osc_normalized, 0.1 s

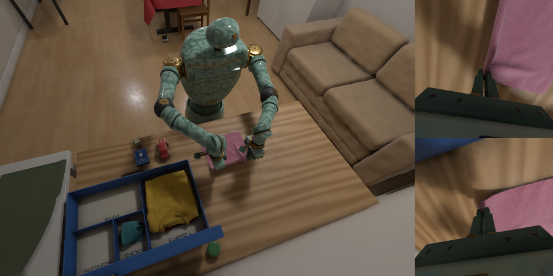R 690 -165 820, 6 8 -99, -100 0 -6, 4. L 687 11 822, 6 -8 -100, -100 -1 -5, 6. Base. Camera 1031 -356 1677, -51 20 -84, 31 95 4

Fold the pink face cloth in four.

[-0.034, -0.003, 0.045, -0.002, -0.025, 0.003, 0.96, -0.035, -0.005, 0.043, 0.003, -0.026, 0.000, 0.92, 0.000, 0.000, 0.000]
